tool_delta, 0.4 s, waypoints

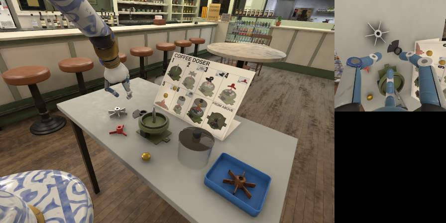R -172 315 642, 10 93 36, 96 -19 21, 46, tips 0 -30 147, 27 16 147, -27 15 147. Base. Camera 1280, 2 53 85, 100 -4 0

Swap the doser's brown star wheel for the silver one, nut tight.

R537449555506501484499t500502500i500500500m501500500 B500500500
